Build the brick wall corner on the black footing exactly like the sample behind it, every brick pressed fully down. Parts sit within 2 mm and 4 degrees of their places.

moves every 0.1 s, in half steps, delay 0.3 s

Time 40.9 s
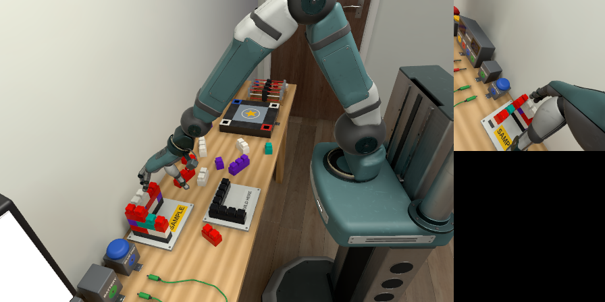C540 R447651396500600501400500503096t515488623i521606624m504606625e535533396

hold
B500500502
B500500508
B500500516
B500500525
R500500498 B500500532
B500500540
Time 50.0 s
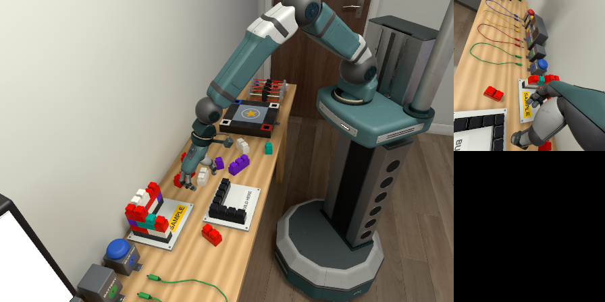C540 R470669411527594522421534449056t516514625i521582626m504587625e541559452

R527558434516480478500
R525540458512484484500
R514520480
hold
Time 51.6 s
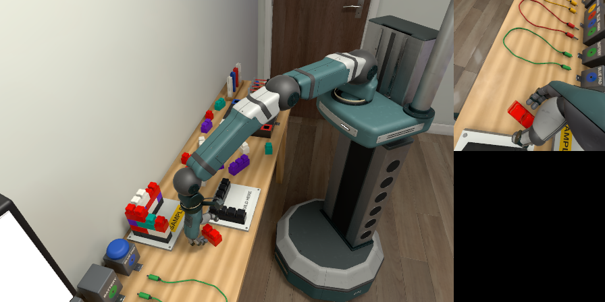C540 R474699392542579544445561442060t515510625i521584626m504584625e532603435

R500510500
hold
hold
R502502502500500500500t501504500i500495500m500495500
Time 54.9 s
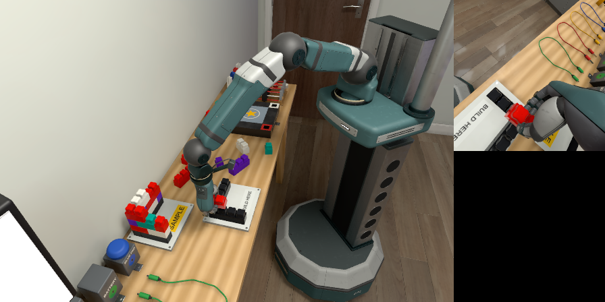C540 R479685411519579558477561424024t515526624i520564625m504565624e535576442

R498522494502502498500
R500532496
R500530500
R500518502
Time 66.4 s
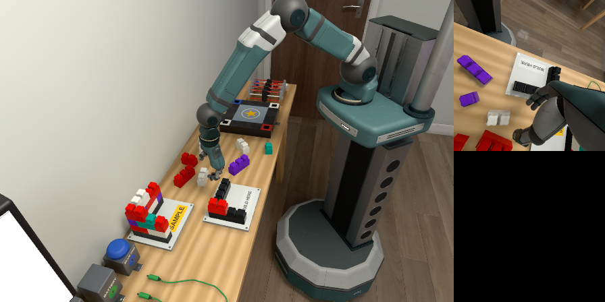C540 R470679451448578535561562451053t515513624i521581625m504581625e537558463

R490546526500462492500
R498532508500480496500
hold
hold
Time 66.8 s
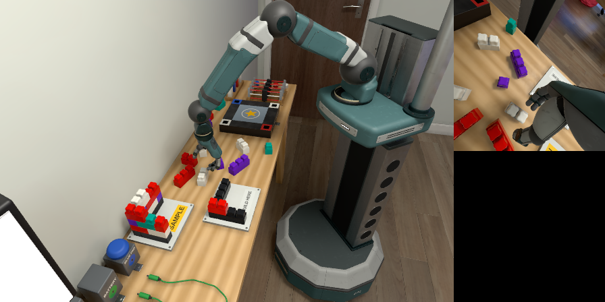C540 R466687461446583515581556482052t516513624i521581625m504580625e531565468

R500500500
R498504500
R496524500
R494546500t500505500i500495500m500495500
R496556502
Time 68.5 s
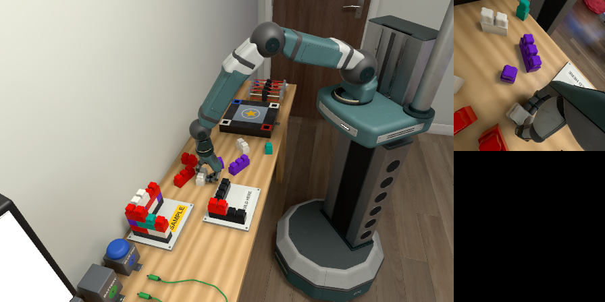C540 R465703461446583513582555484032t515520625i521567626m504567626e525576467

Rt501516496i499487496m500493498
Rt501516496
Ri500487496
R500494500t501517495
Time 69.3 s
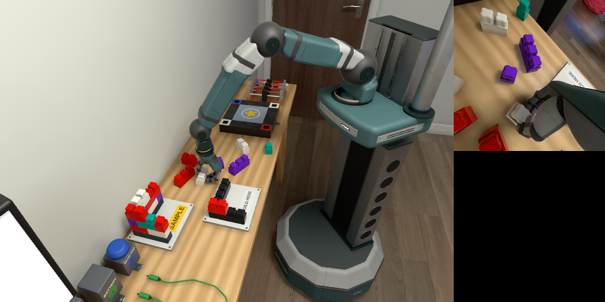C540 R465703461446583513582555484024t515526624i521565625m504565624e525576467

R529408451479564544500
R539432433469566545500
R545462417463566535500
R546484407458566519500
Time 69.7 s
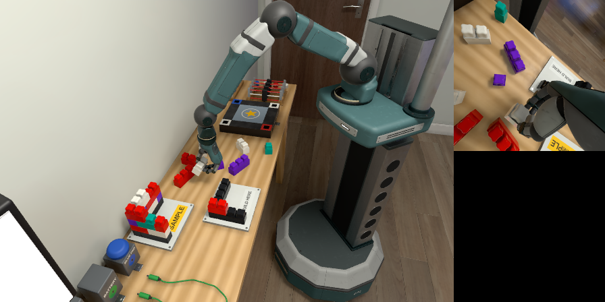C540 R467682458438573528560568457023t515527624i521565625m504565624e538555466

R546494401464568495500
R544498397472568472500
R540498397487568454500
R540500397501566446500
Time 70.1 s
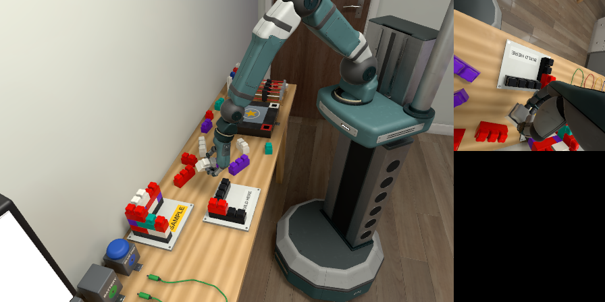C540 R476675441440570540516559421023t515527624i521565625m504565624e548548460

R542506395513562448500
R544514397519556456500
R537526419516542472500
R525536450510528488500
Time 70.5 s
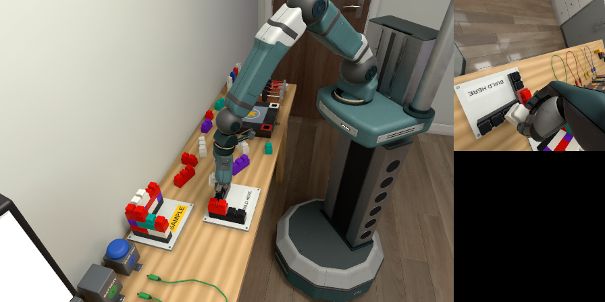C540 R487675420489584553492553415023t515527624i521565625m504565624e545556448

R512526478504514496500
hold
hold
hold
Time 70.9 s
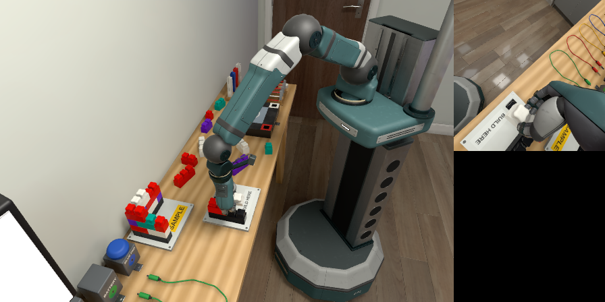C540 R495681406520577560480563425023t515527624i521565625m504565624e542568439

R500500502
hold
R500500502
hold
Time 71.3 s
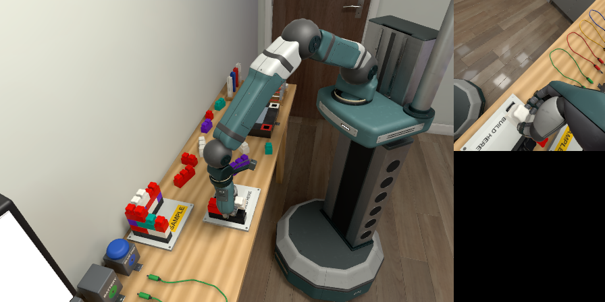C540 R495681405520577560480563425023t515527624i521565625m504565624e542568439

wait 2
R498516496500502500500
R498532494500504500500
R498534496
R496524498
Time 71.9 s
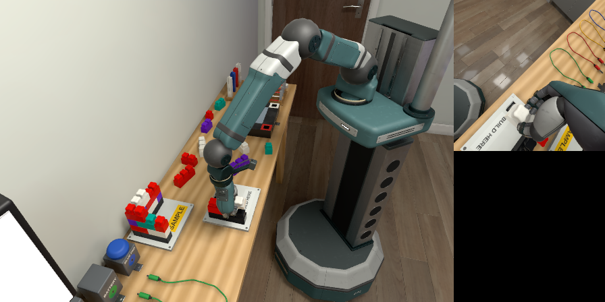C540 R495682405520577560479563425023t515527624i521565625m504565624e542568438

R498526502
R500530504t502517496m501494498
R500522502
hold
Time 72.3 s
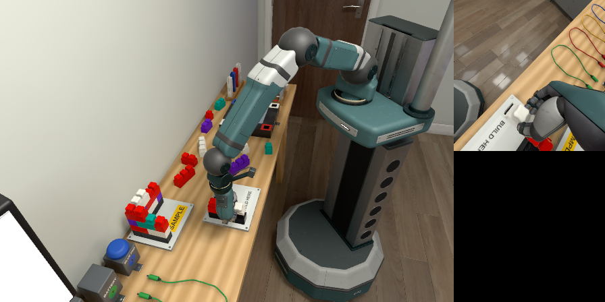C540 R494689405521577560478563426023t515527624i521564625m504565624e540573437

hold
hold
R500502502t501514496i499492498m500497499
R500498502t500505499i500497500m500499500
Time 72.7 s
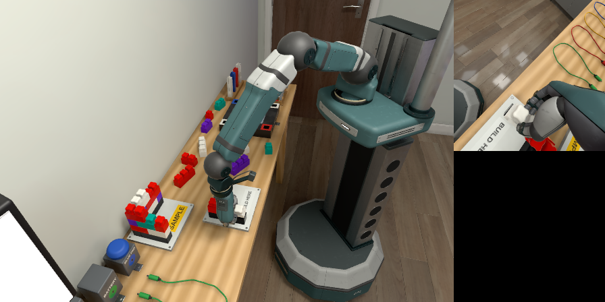C540 R494691405521577560478563426023t515526624i521563624m505564624e540575437

Rt500499500i500501500m500501500
R500494504t500496500i500503500m500503500
R504474508496500504500t500494500i500504500m500505500
R508456514494500508500t500491500i500509500m500509500
R510458522t500495500i500509500m500509500
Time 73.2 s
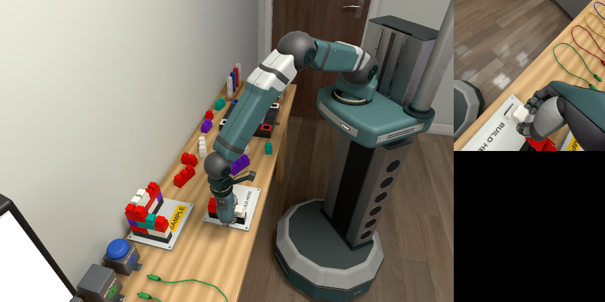C540 R494691405521577560478563426025t515525624i521565625m505565625e540574437

R510472528i500508499m499507499
R504484518m499504500
Ri500501500m499501500
hold
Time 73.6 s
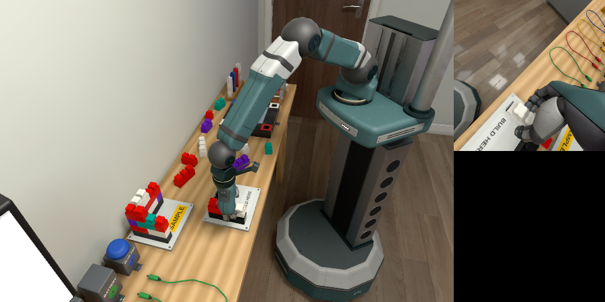C540 R496684407518580557476560424043t515518624i521576625m505576625e543566440

Ri499498500m500497500
Ri499497500m500497500
Ri500496500m500496500
Rm501496500
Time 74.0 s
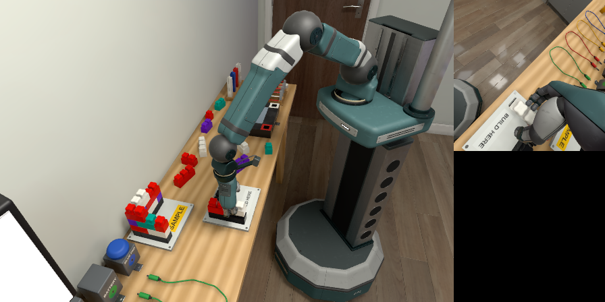C540 R496682410518580558476560424047t515518624i521580625m504580625e543564441

Ri500497500m501496500
Ri500497500
Ri500498500
Ri500500501
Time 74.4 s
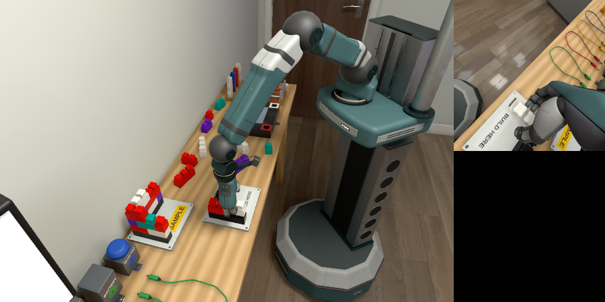C540 R496682410518580558476560424044t515518624i521576625m504576625e543564441

hold
R502500504
R502500508
Ri500500499
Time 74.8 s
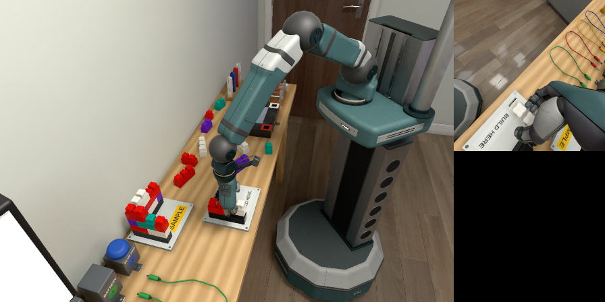C540 R496682410518580558476560424042t515518624i521575626m504575625e543564441

R500496502m499499500
R500484496m499499500
R498470492
R502472510m500501500
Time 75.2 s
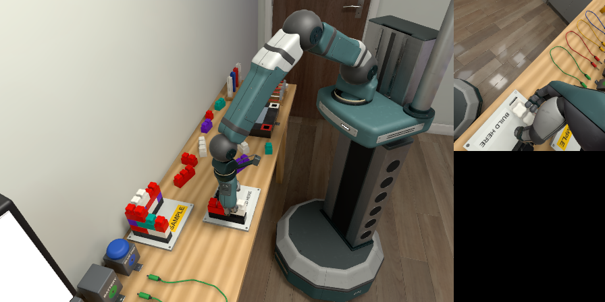C540 R496682410518580558476560424043t515518624i521576625m504575625e543563442

R508486528
R508508526
R502524512
R500522502
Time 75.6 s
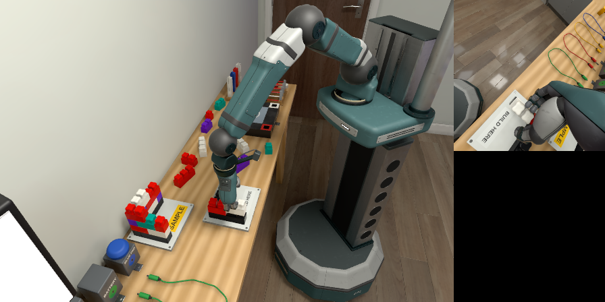C540 R497677412518580558476560424043t515518624i521576625m504575625e545559444

hold
Ri500504501m500505501
Ri500505501m500506501
R502508500m500507502
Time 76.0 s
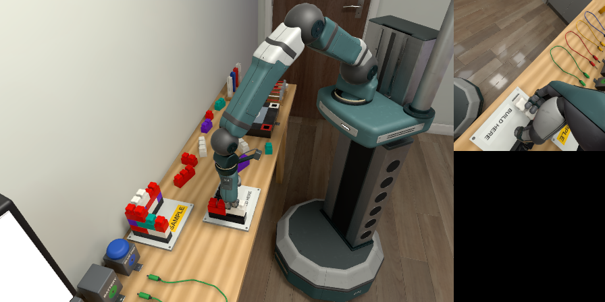C540 R497680414518580557476560424039t515518624i521572624m504571624e544560444

R500508496i501507501m500508502
R498510490i501507502m500509503
R498510490i501508502m500510503
Ri501510502m500511503
Ri501511501m500512503
Ri500511500m500511502
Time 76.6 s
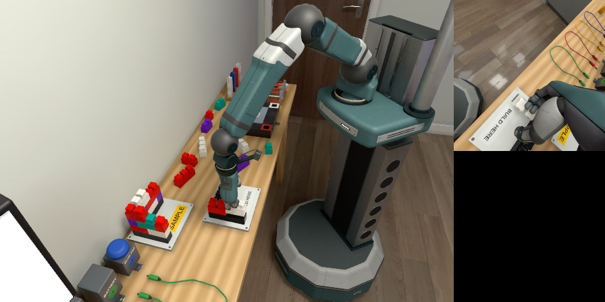C540 R497680413518580557476560424038t515518624i521570625m504571624e544561443

R502508502i500510500m500510502
Ri500510501
R502518500
R500530498
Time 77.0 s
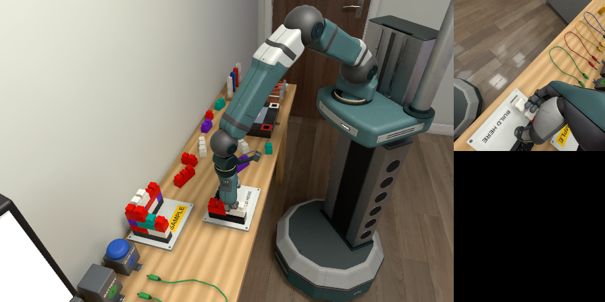C540 R497680412518580557476560424042t515518624i521574625m504575625e544561443

R502540504
R504544512i501514501m500512503
R506538514i501516501m500514503
Ri501517501m500514503
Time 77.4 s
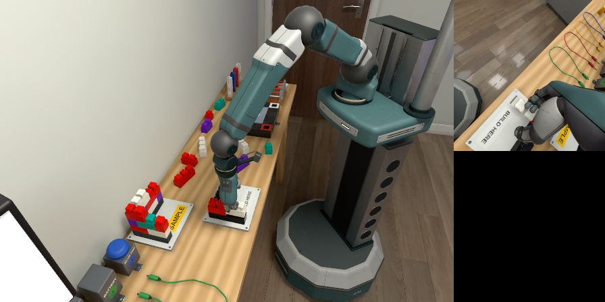C540 R497681411517580557475559423038t515518624i521570625m504571624e544562442

Ri501518501m500515503
Ri501519501m500516504
R504522510t500496500i501524500m500521503
R502504518504506496500t500495500i500526500m499523503
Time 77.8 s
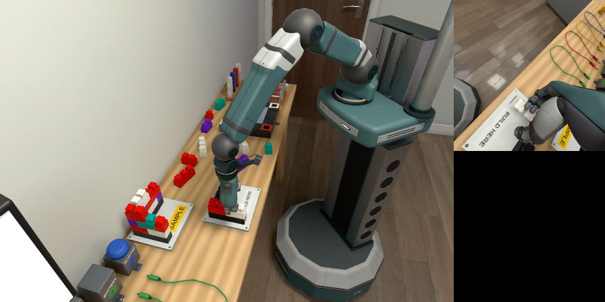C540 R497683412517581556475559423039t515518624i521571624m505572624e543563442

R497482530502518496500i500527500m499524503
R477480560500548498500i500524499m499520502
R462488591498580500500i500514498
R458494607496600502500i499502499m499502500
R460496605494606506500i499493500m500488499
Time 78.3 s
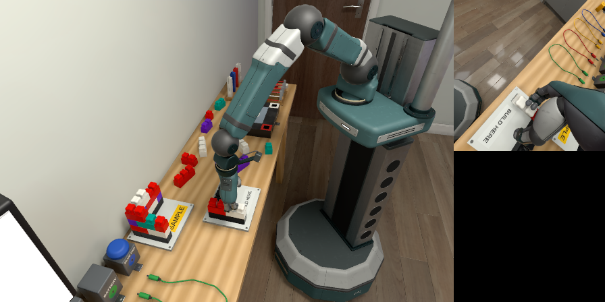C540 R496680416522581555468559426062t515514624i522591625m504590627e543559447

R464498599492608508500i499485502m500484499
R468498595490608508500i500485501
R472500590488608508500m500493499
R475500586488606508500i500495500
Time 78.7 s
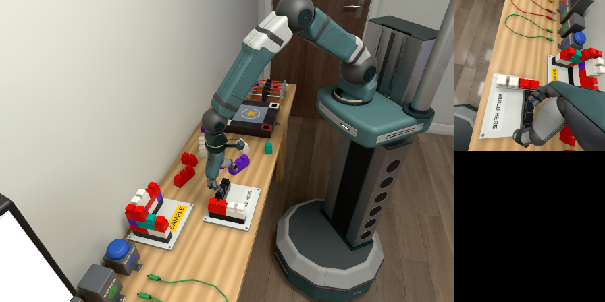C540 R490679434548583530429556457067t515513624i521596624m504594627e540556458

R477500584488604508500i500498500
R477500582486604506500
R479500582486602502500
R481502580486602500500
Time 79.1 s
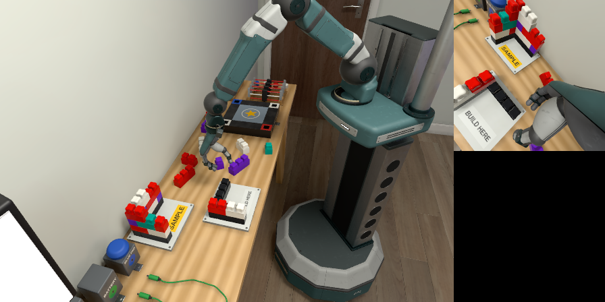C540 R484679451548586482416550519053t515513624i521581625m504581625e540552470

R483502578486600498500
R483502576486600496500
R481502576488600494500
R481502576488598492500
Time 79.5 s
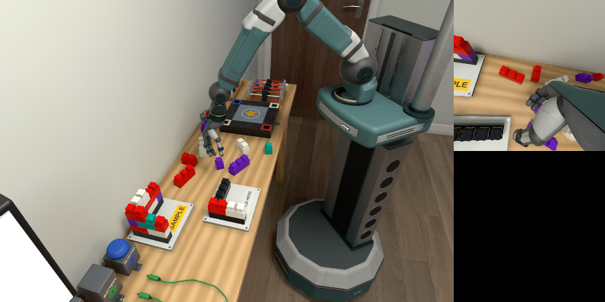C540 R478679466517583448449553568053t515513624i521581625m504581625e541550479

R479502576490596492500
R479502576490596490500
R477502578492596488500
R473506580494596488500
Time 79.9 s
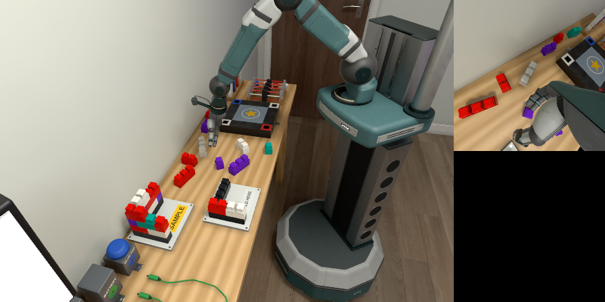C540 R472679484473578443515562577053t515513624i521581625m504581625e539551488

R471516582496592490500
R469526583498586492500
R477540562498568496500
R485548538500546498500
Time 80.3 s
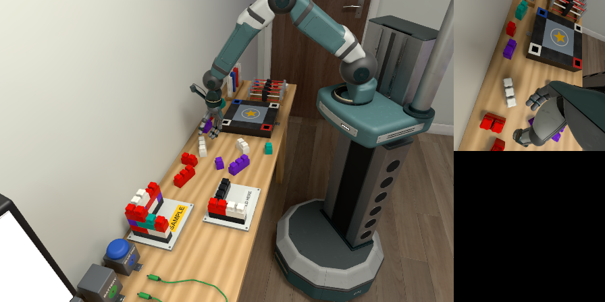C540 R466680502447578468565562544053t515513624i521580625m504581625e535557495

R494534518500524500500
hold
R500500500
hold
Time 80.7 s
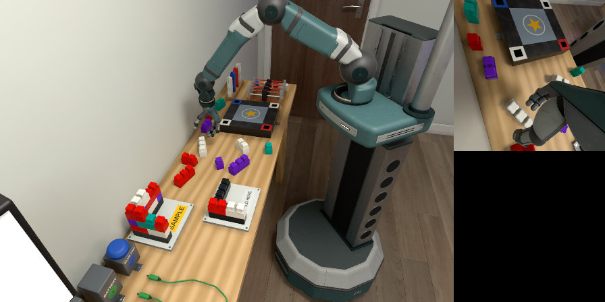C540 R461688514441580492580560510053t515513624i521580625m504581625e530566499

R500502498
R498522498
R496544498t500505500i500495500m500495500
R494556498
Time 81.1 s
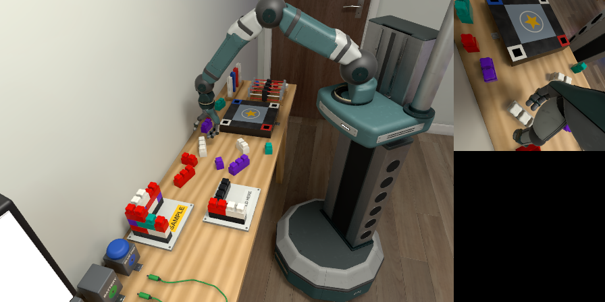C540 R461689515440580493579560509053t515513624i521580625m504581625e530566499

R498554498i500495500m500495500
R502542500t500504500i500495500m500495500
R502528500t500503500i500495500m500495500
R500514500t500503500i500495500m500495500
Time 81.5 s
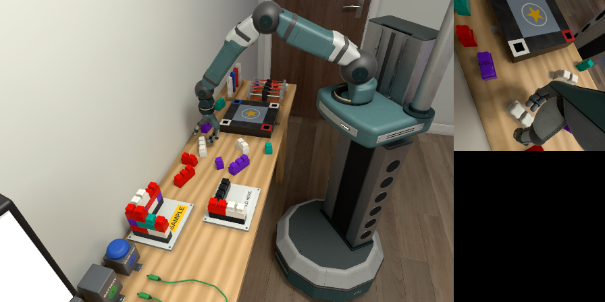C540 R461696514440580493579560510046t515516624i521577625m504577625e527571499

Rt500503500i500495500m500495500
Rt500504500i500495500m500495500
Rt500499500i500495500m501500500
Rt500503500i500498500m500499500
